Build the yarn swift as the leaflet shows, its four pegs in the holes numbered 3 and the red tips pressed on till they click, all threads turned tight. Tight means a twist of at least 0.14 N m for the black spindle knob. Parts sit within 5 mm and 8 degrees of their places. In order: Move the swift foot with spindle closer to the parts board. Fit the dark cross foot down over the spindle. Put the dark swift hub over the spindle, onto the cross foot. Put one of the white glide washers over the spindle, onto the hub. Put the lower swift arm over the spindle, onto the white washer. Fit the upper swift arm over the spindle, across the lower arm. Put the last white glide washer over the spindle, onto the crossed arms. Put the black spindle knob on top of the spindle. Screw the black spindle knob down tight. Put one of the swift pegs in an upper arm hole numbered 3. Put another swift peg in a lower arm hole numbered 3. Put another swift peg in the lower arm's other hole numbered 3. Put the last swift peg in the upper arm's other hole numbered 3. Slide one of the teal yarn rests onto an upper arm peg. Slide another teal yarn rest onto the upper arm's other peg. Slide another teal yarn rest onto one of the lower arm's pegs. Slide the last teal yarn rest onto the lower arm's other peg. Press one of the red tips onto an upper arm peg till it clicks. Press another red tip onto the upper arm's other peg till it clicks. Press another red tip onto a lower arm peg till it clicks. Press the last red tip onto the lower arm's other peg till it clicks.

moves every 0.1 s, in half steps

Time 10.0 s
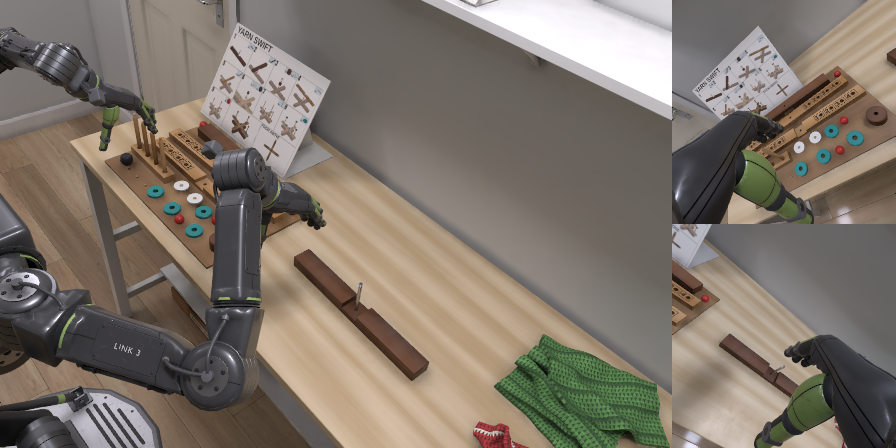C542 R491678445500600500572500570096t515488623i521606624m504606625r487607622l472604602e475672364 L402684516500600499428500430096t515512623i521394624m504394625r487393622l472396602e325654545

R497498500 L497498500
R497492500 L497492500
R497478500e500482500 L497480500e500482500
R497462500e500464500 L499464499e500464500
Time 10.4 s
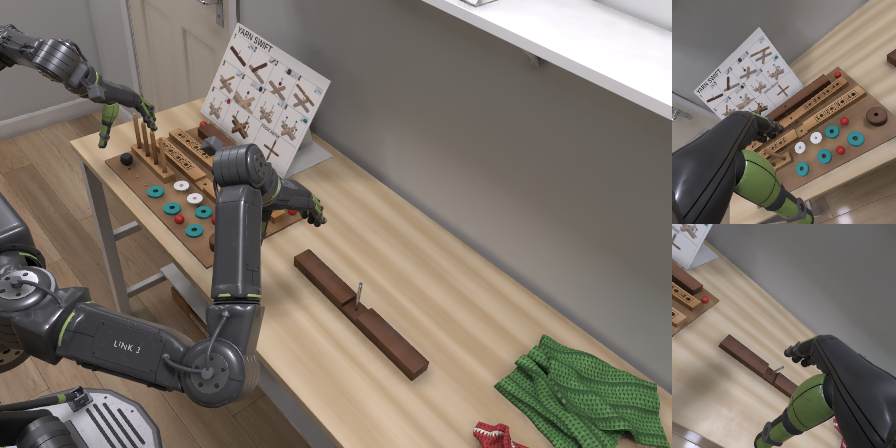C542 R491675445500600500572500570096t515488623i521606624m504606625r487607622l472604602e475671365 L402681516500600499428499430096t515512623i521394624m504394625r487393622l472396602e325652545

R497448500e500456503 L499450499e500454500
R499450499e502458504 L496450499e501458499
R497456500e501460501 L497454500e500462500
R496462499e500464500 L497460500e500464500
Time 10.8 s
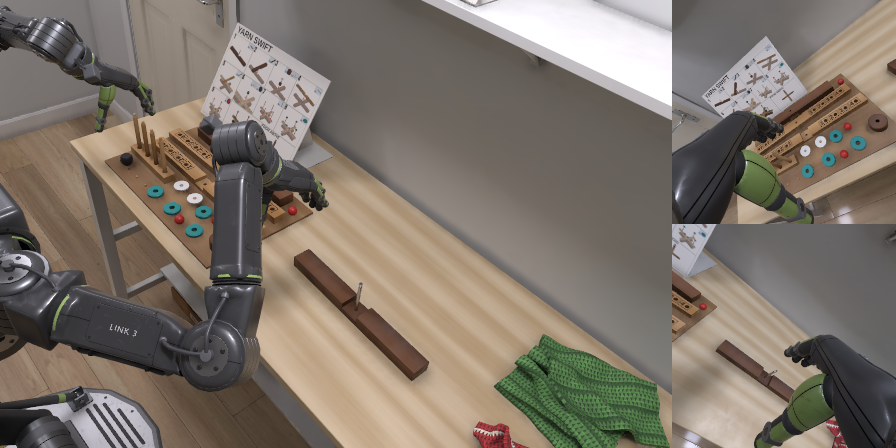C542 R491665445500600500572500570096t515488623i521606624m504606625r487607622l472604602e475662365 L402671516500600499428499430096t515512623i521394624m504394625r487393622l472396602e326643544

R496462499e500466500 L497464500e500466500
R497464500e500466500 L497466500e500466500
R497474500e498470496 L497474500e500470503
R497486500e498480493 Le500482503
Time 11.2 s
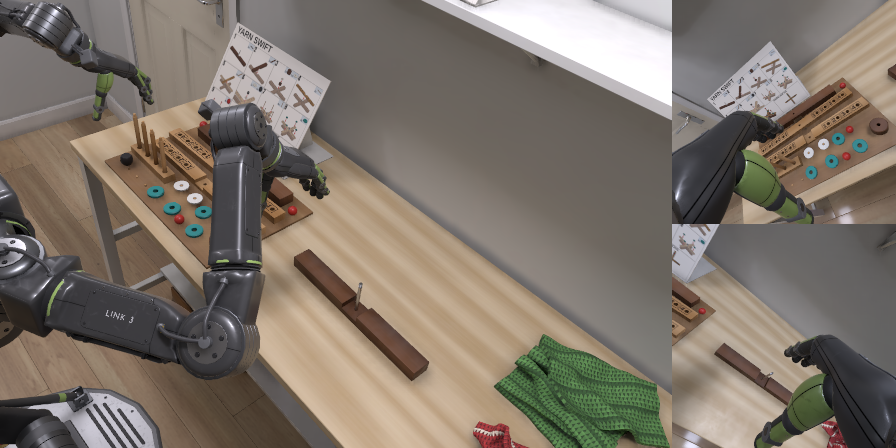C542 R491659445500600500572500570096t515488623i521606624m504606625r487607622l472604602e475654365 L402665516500600499428499430096t515512623i521394624m504394625r487393622l472396602e326636545

Re500496497
hold
hold
B500499499
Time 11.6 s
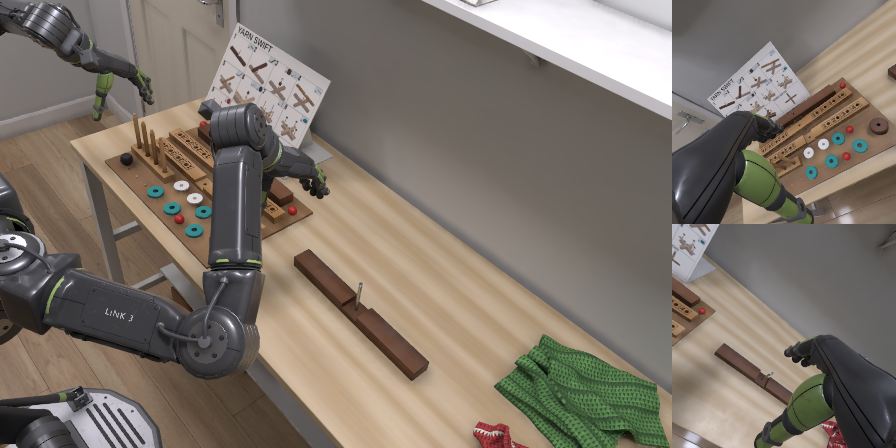C542 R491659445500600500572500570096t515488623i521606624m504606625r487607622l472604602e475654364 L402665517500600499428499430096t515512623i521394624m504394625r487393622l472396602e325635545

B503493495
B508483487
B513471479
B517461471
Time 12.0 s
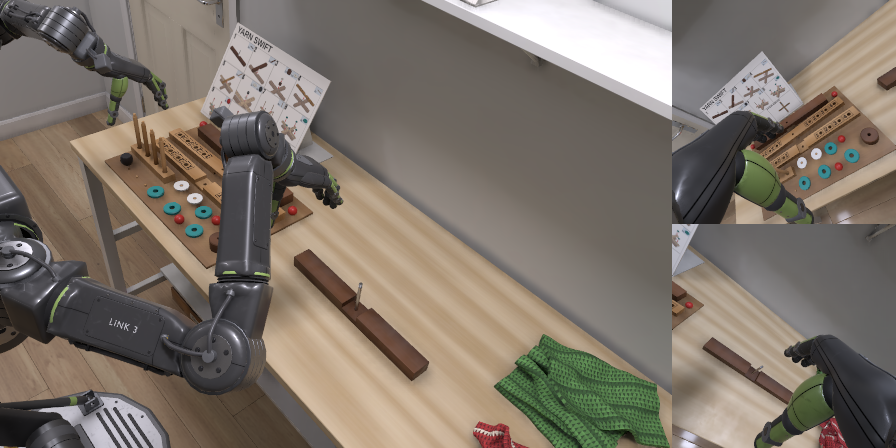C542 R500658436501600500575499567096t515488623i521606624m504606625r487607622l472604602e480654357 L414665511501600499425500433096t515512623i521394624m504394625r487393622l472396602e337635543

B520452465
B522446460
R498498496 B523443458
B523443457
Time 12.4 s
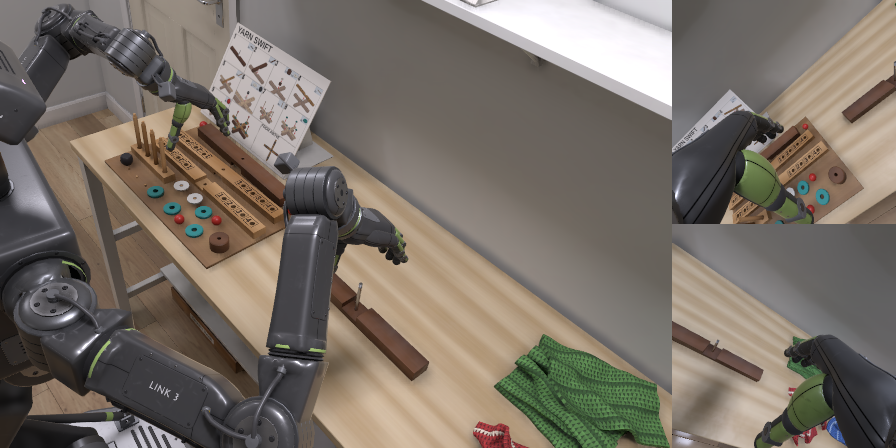C542 R525659406500600500582500557096t515488623i521606624m504606625r487607622l472604602e493654333 L449665492500600499418499443096t515512623i521394624m504394625r487393622l472396602e373635534

B522446459
B520450462
B517457468
B514465475
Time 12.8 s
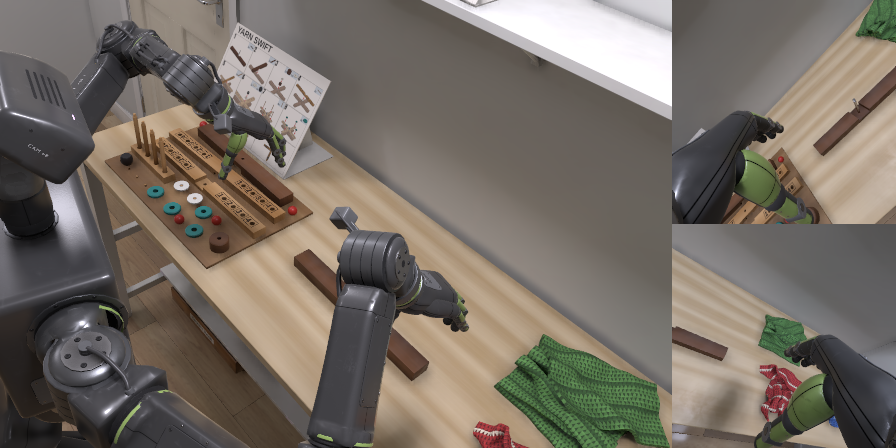C542 R543659378500600501588500548096t515488623i521606624m504606625r487607622l472604602e504654308 L476665471499600500412499452096t515512623i521394624m504394625r487393622l472396602e406635521

B510476482
B506488491
hold
hold
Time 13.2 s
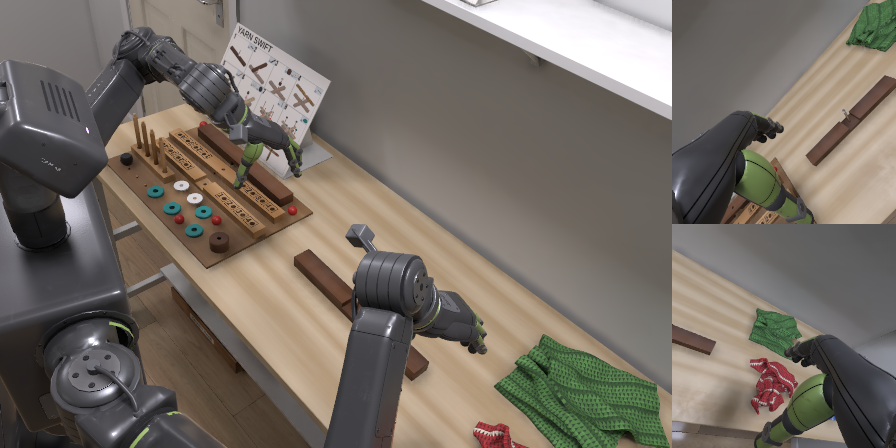C542 R546659373500600500589500546096t515488623i521606624m504606625r487607622l472604602e507654300 L481665467500600499411499454096t515512623i521394624m504394625r487393622l472396602e416635517

hold
hold
hold
hold
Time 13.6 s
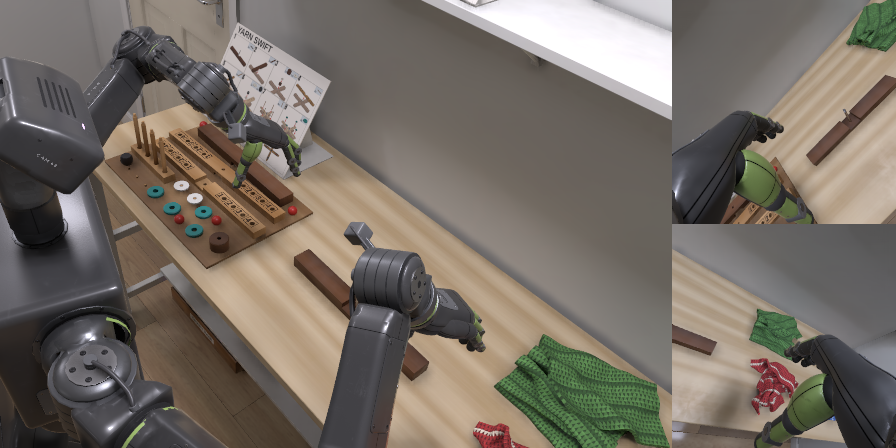C542 R545659373500600500589500546096t515488623i521606624m504606625r487607622l472604602e506654300 L481665467500600499411499454096t515512623i521394624m504394625r487393622l472396602e417635517

hold
hold
hold
E510500
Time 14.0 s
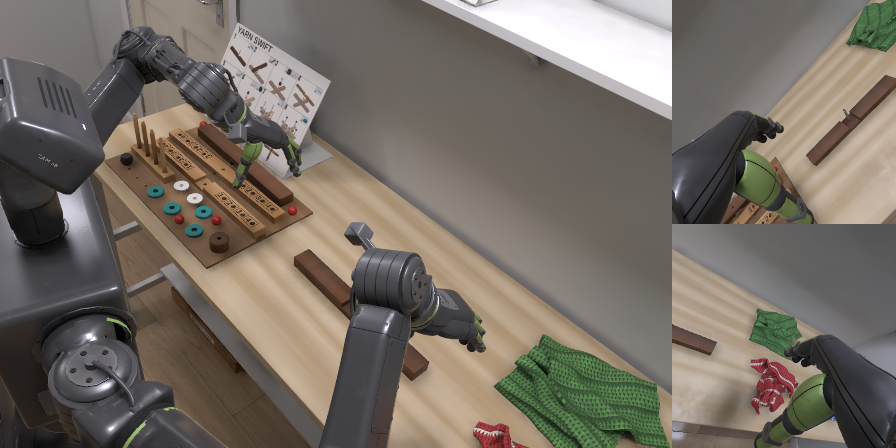C542 R546659373500600500589500546096t515488623i521606624m504606625r487607622l472604602e506654300 L481665467500600499411499454096t515512623i521394624m504394625r487393622l472396602e416635517

E535501
E568503
E598504
R497498501 E613505
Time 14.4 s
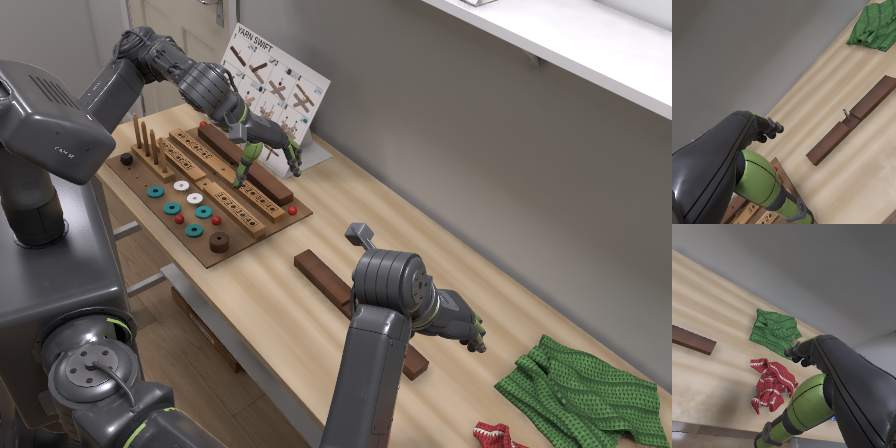C542 R546659372500600500589500546096t515488623i521606624m504606625r487607622l472604602e506654300 L482665467500600499411499454096t515512623i521394624m504394625r487393622l472396602e416635517

E610504
E588504
E554502
hold
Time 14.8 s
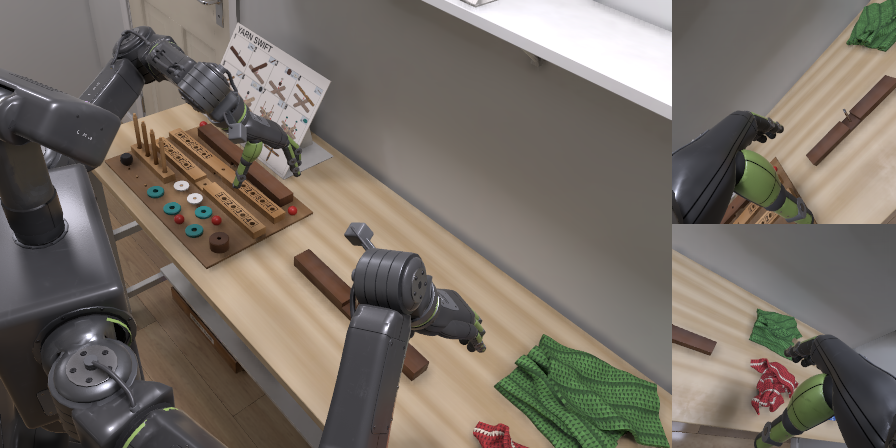C542 R546659373500600500589500546096t515488623i521606624m504606625r487607622l472604602e506654300 L482665467500600499411499454096t515512623i521394624m504394625r487393622l472396602e416635517

hold
hold
hold
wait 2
L506512499500498500500t500494501i500506501m500507500r500507500l500505503
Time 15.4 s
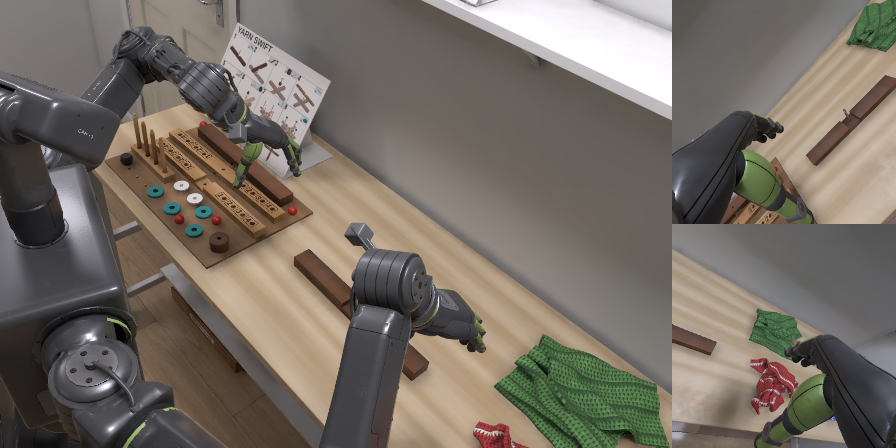C542 R546659373500600500589500546096t515488623i521606624m504606625r487607622l472604602e506654300 L482665467500600499411499454096t515512623i521394624m504394625r487393622l472396602e416635517

L517526499t500489501i500512501m500512500r500512500l500509505
L532544498500496500500t500489501i500514501m500512500r500512500
L541558499500494500500t500487500i500512500m500512500r500512500l501510504
L550570499502492499500t500495501i500501500m500501500r500506500l501505502
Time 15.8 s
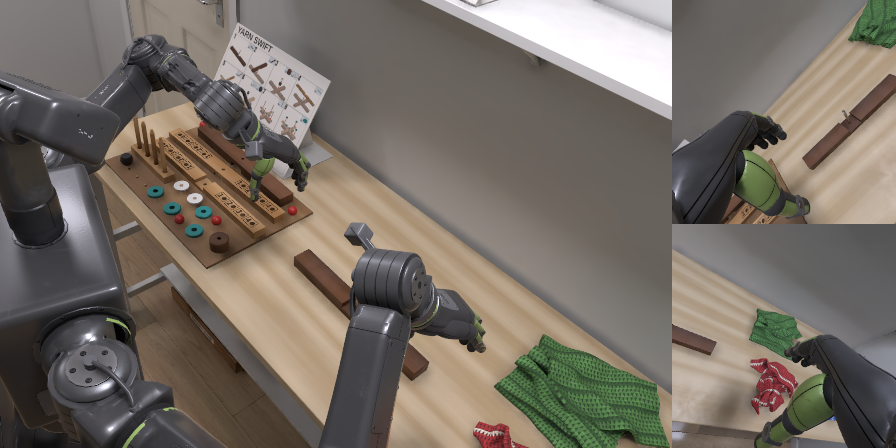C542 R546659372500600500589500546096t515488623i521606624m504606625r487607622l472604602e506654300 L488674467499600499413499451076t515500624i521409626m504407625r488407622l472405607e422639516

L555576499501490497500t500482500i500507500m500505500r500505500l500505502
L555580499499490498500t500494500i500502500m500502500l500502501
L554580497500490500500t501481499i500511500m500507500r500502500e544536482
L554580497502492499500t500506500i500499500m500502500e546534476
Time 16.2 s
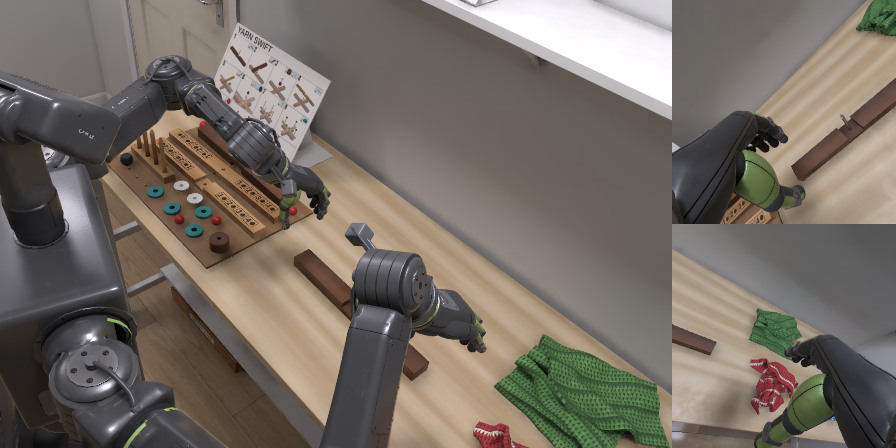C542 R546659373500600500589500546096t515488623i521606624m504606625r487607622l472604602e506654300 L501692467499600499416499445059t515487625i521414626m504412625r488411622l472410609e432647512

L556580498501492497500t500507500m500501500e545542474
L556580498501490497500e543540474
L555580499499490498500
L555580499499490498500
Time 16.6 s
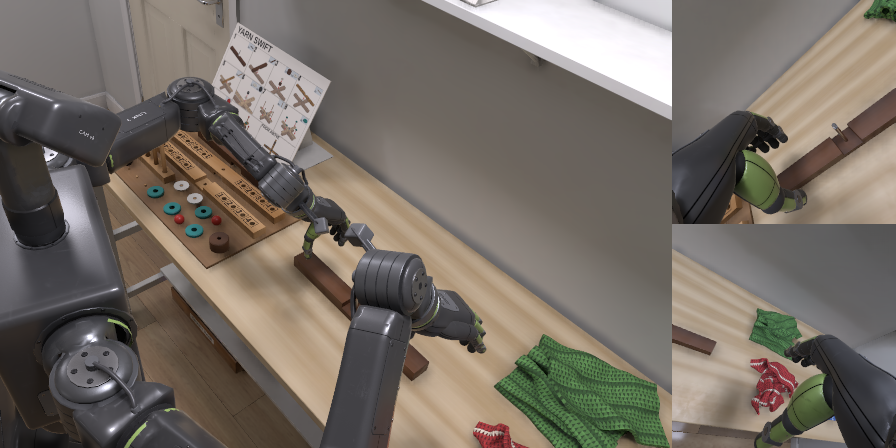C542 R546659372500600500589500546096t515488623i521606624m504606625r487607622l472604602e506654300 L512707466499600500420499441065t515493625i521413626m504413625r488412622l472410609e441656507

L555576499501492497500
L548570500501492497500
L541560499501492497500
L530544499499494498500
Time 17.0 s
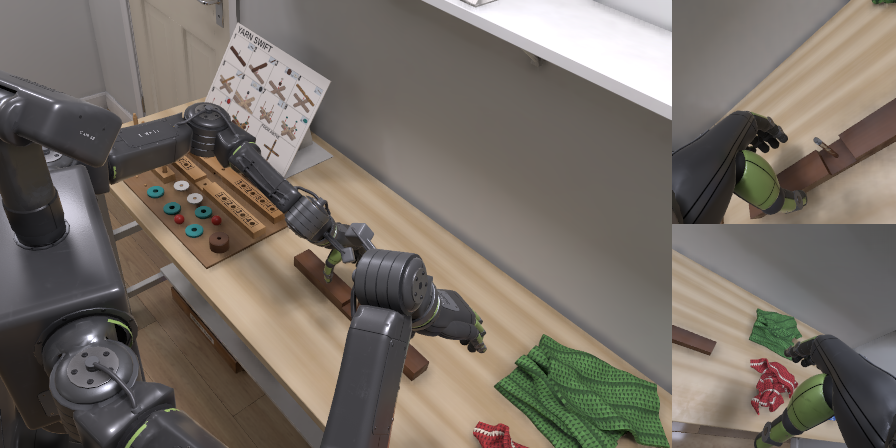C542 R546659372500600500589500546096t515488623i521606624m504606625r487607622l472604602e506654300 L525725466500600500424500435066t515493625i521413626m504413625r488412622l472410609e449665499

L520528500
L507512501
L501502502
Le505494496
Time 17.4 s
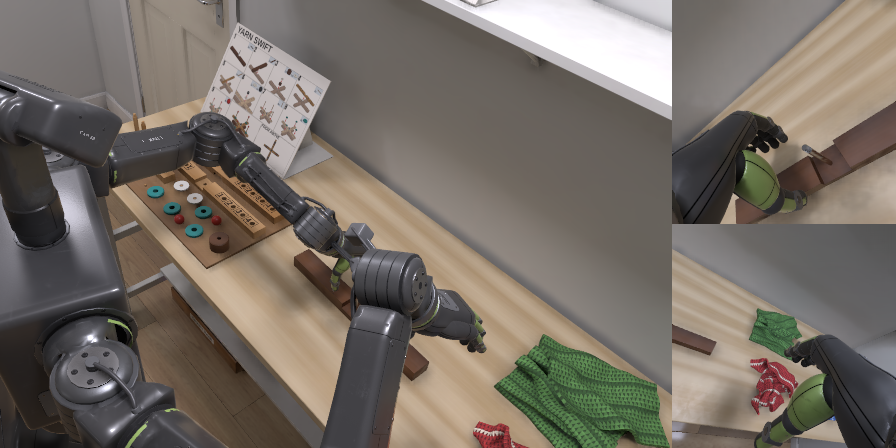C542 R546659372500600500589500546096t515488623i521606624m504606625r487607622l472604602e506654300 L528729466500600500425500434066t515493625i521413626m504413625r488412622l472410609e450668497

hold
hold
hold
hold
L496496502
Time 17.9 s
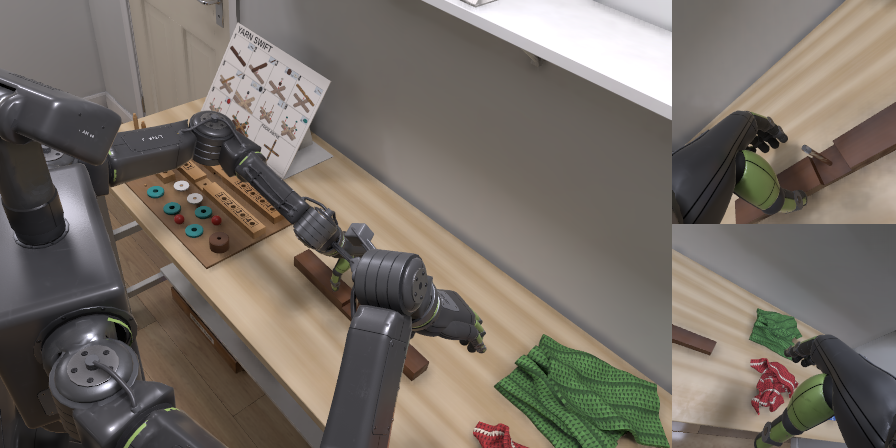C542 R546659372500600500589500546096t515488623i521606624m504606625r487607622l472604602e506654300 L528729466500600500425500434066t515493625i521413626m504413625r488412622l472410609e450667497

L495494503
hold
hold
hold
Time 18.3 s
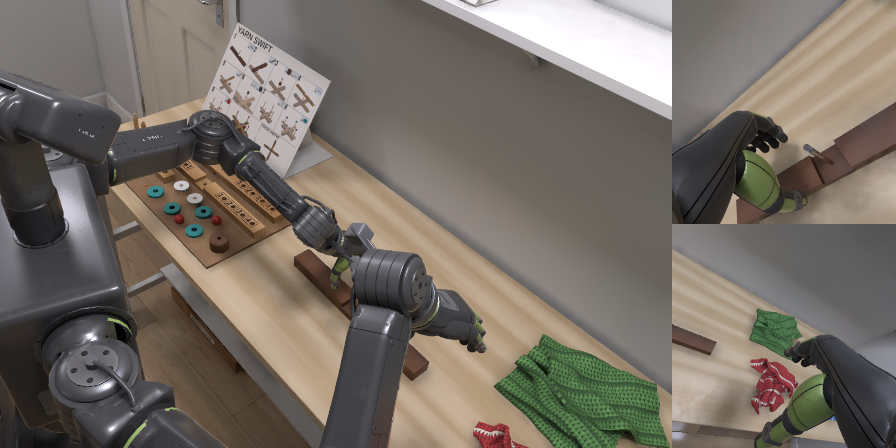C542 R546659372500600500589500546096t515488623i521606624m504606625r487607622l472604602e506654300 L527729466500600500425500434066t515493625i521413626m504413625r488412622l472410609e450666497

L498510496
L499522494
L501534493
L501540493500502500500
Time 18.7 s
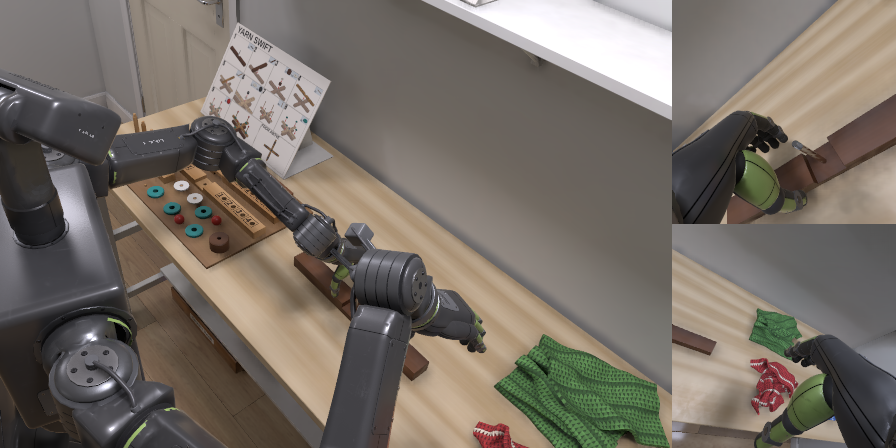C542 R546659372500600500589500546096t515488623i521606624m504606625r487607622l472604602e506654300 L528735465500600500425500434066t515493625i521413626m504413625r488412622l472410609e451669496

L500546496
L499546498500500500500
L497538499
L497530499e503512492
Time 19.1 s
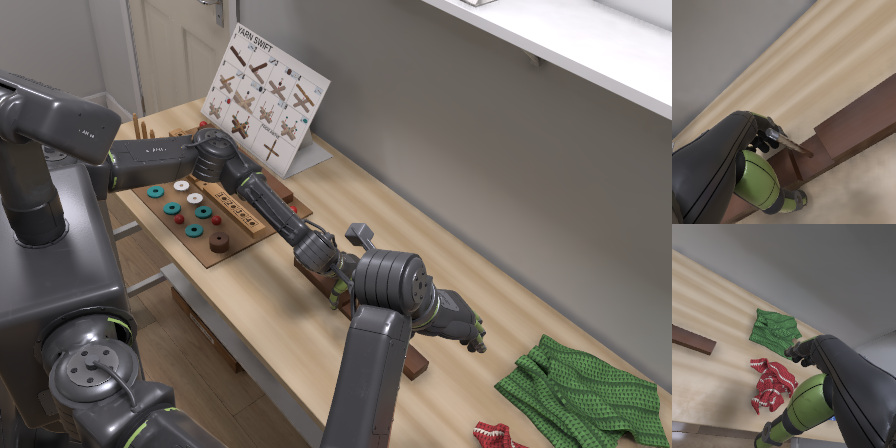C542 R546659372500600500589500546096t515488623i521606624m504606625r487607622l472604602e506654300 L528743464499600500424499435066t515493625i521413626m504413625r488412622l472410609e451675494

L496520502
L496512502
L496506502
hold
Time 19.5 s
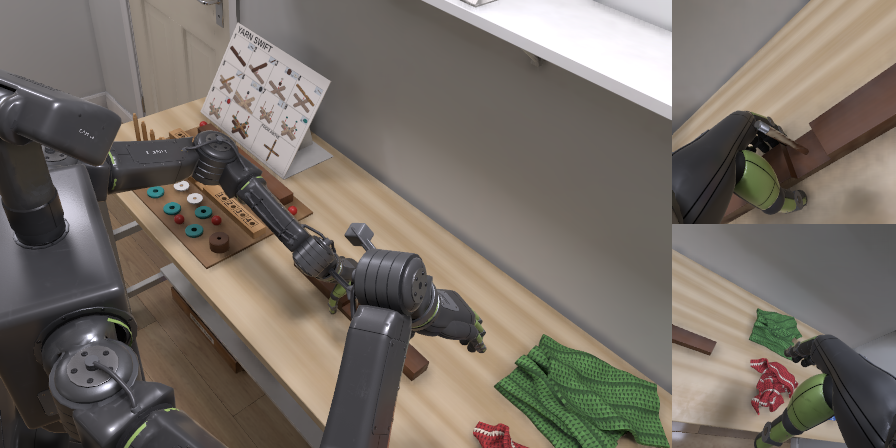C542 R546659372500600500589500546096t515488623i521606624m504606625r487607622l472604602e506654300 L528747464500600500424499435066t515493625i521413626m504413625r488412622l472410609e451676493

L498498501
Lt500497500i500504500m500505500r500505500l500504500
hold
Lt500496500i500504500m500505500r500505500l500504500
Lt500497500i500504500m500505500r500505500l500504500
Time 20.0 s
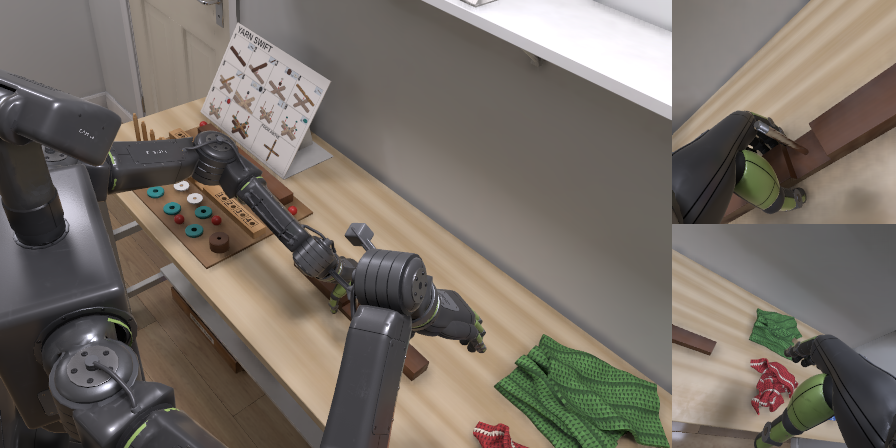C542 R546659372500600500589500546096t515488623i521606624m504606625r487607622l472604602e506654300 L528747464500600500424499435058t515490625i521417626m504418625r488417622l473415609e451676493

Lt500497500i500504500m500505500r500505500l500505500
Lt500497500i500505500m500505500r500505500
Lt500496500i500505500m500505500r500505500l500504500
Li500505500m500505500r500505500l500505500
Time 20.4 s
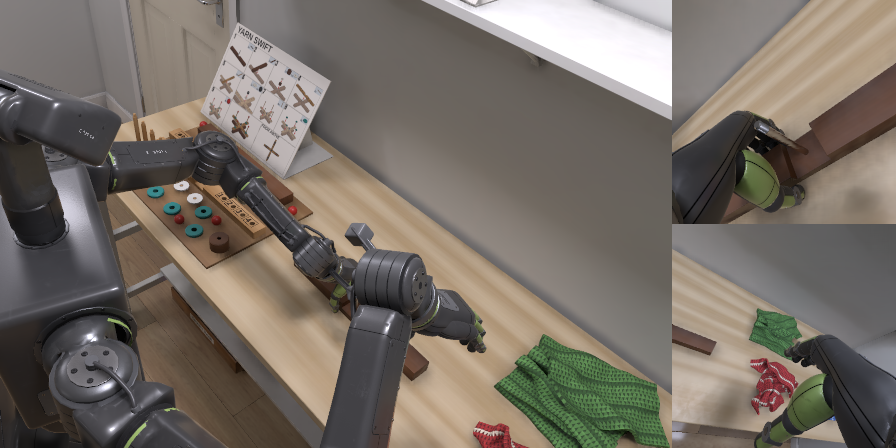C542 R546659372500600500589500546096t515488623i521606624m504606625r487607622l472604602e506654300 L528747464500600500424499435049t515486625i521422626m504424626r488423622l473421609e451676493

Lt500496500i500506500m500505500r500505500l500505500
Lt500495500i500506500m500500499r500501500l500504500
Li500506500m500499500r500499500l500505500
Lt500493499i500504499m500503499r500501500l500505500
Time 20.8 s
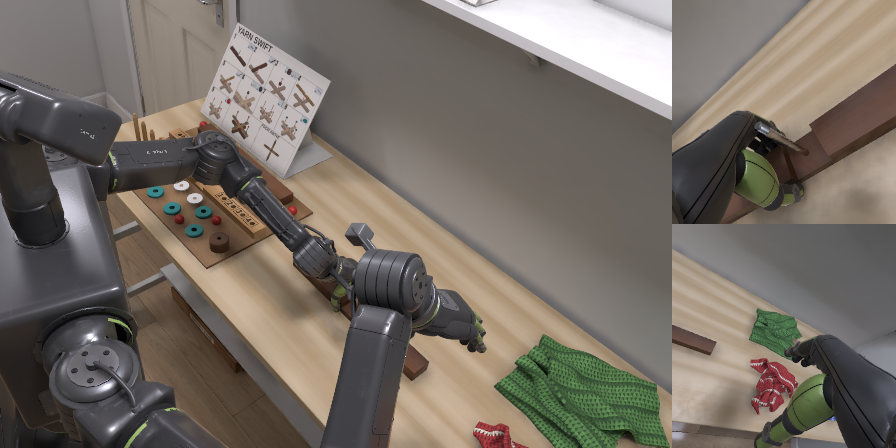C542 R546659372500600500589500546096t515488623i521606624m504606625r487607622l472604602e506654300 L528747464500600500424499435044t515484625i521426626m504424625r488425622l472426609e451676493

Lt501479495i500512497m500508498r500503499
Lt503466489i499519494m500511497r500505499l500502500
Lt503462487i499520494m500510497r500505499l500502500
Lt503461487i499521494m500512497
hold
Li500522494l501503500
hold
L498494501
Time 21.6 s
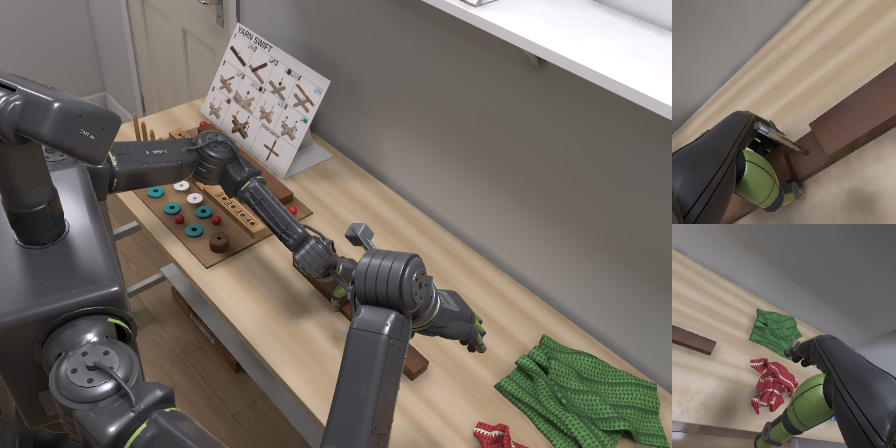C542 R546659372500600500589500546096t515488623i521606624m504606625r487607622l472604602e506654300 L528747464499600500424499435040t515482624i521428625m504427625r487427621l472427609e451676493

L498480501499500498500
L495462504498500496500
L488450512496504495500
L479450521494510496500
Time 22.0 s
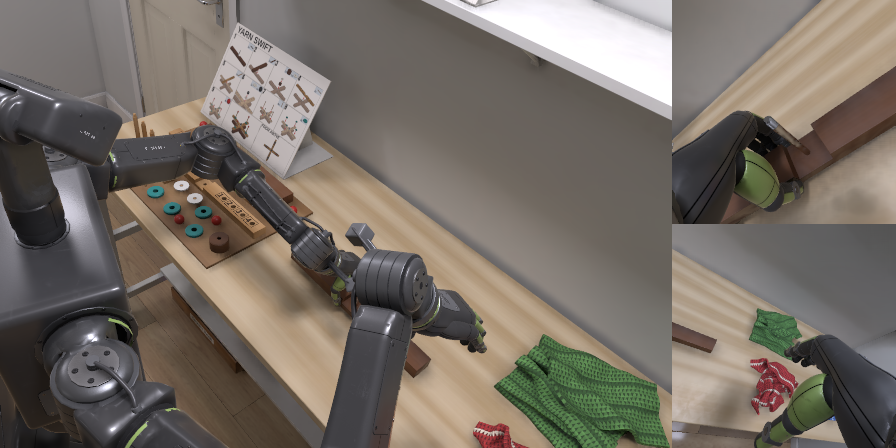C542 R546659372500600500589500546096t515488623i521606624m504606625r487607622l472604602e506654300 L527741465501600498423500436040t517482624i521427625m503427625r487428621l473429609e449673496

L473464528497522497500
L472486531499532498500e458480544
L469500534500536500500
L468506539500538500500
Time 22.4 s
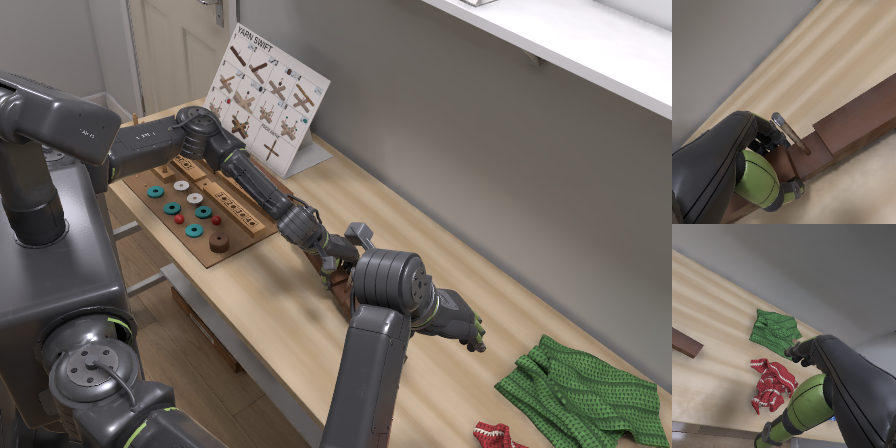C542 R546659373500600500589500546096t515488623i521606624m504606625r487607622l472604602e506654300 L523737470502600497413500450040t517482624i521427625m503428625r487428621l473429609e440669506

L462508542498538501500
L459508541497536499500t500462487m501511497l499502500
L461508540499536498500
L461510540500536500500e453484526
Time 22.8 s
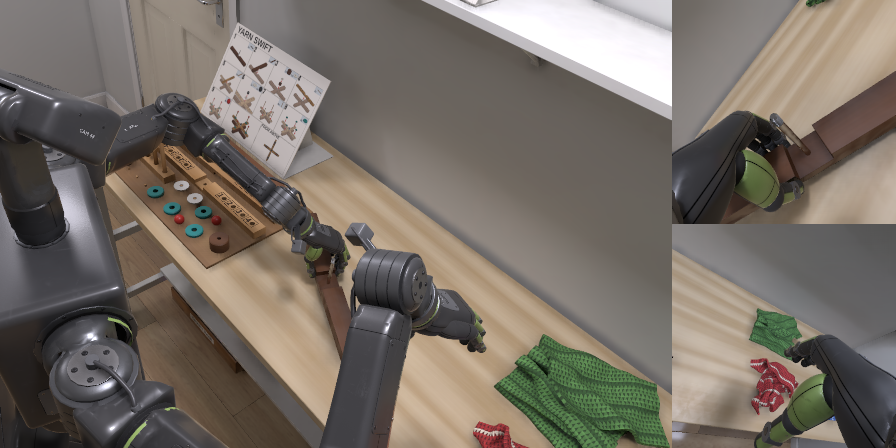C542 R546659373500600500589500546096t515488623i521606624m504606625r487607622l472604602e506654300 L514740480501600496402500479040t517482624i521427625m504428625r487428621l472429610e427668514

L465508538500534500500e459480521
L469504534498530501500e468478517
L476504524498524501500l501503499
L483502517500516500500
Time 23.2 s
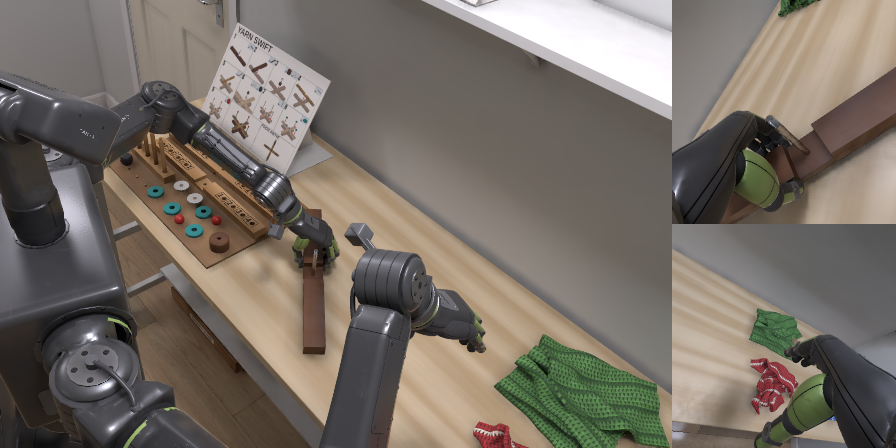C542 R546659373500600500589500546096t515488623i521606624m504606625r487607622l472604602e506654300 L508743487500600496400500501040t517482624i521427625m504428625r487428621l472429609e420664518

L490496507
L495496503
hold
hold
Lt499462487r501504500l501502500
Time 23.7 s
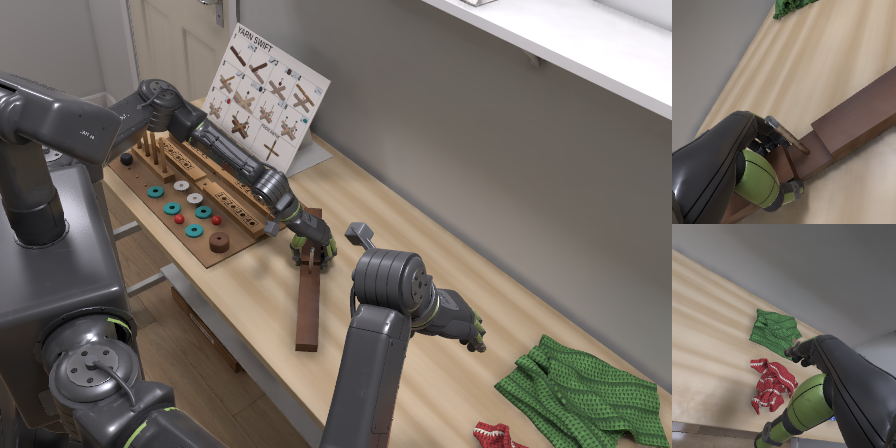C542 R546659373500600500589500546096t515488623i521606624m504606625r487607622l472604602e506654300 L507743488500600496400500504040t517482624i521427625m504428625r487428621l472429609e419664518

hold
L499496498
hold
hold
L497496499
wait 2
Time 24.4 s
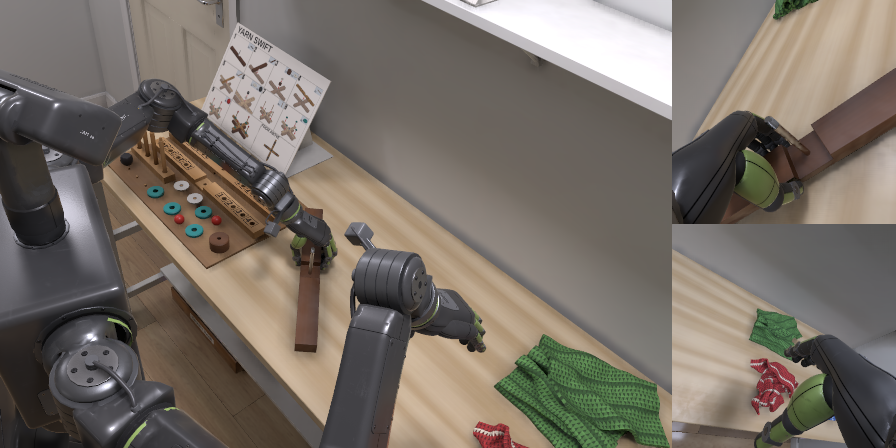C542 R546659373500600500589500546096t515488623i521606624m504606625r487607622l472604602e506654300 L507743488500600496400500504040t516482624i521427625m504428625r488428622l473429609e419664518

L497500499501502502500
L497504499t498462487r500505499l500502500
L499506498
L499506498
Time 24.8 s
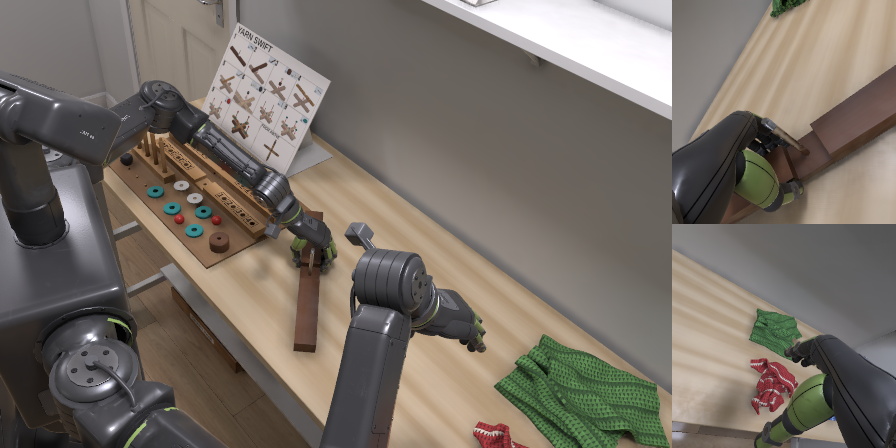C542 R546659373500600500589500546096t515488623i521606624m504606625r487607622l472604602e506654300 L507744488499600496400499505040t516482624i521427625m504427625r488428622l472429609e420664518

L497506499
L497506499503502501500
L497508499
L497508499
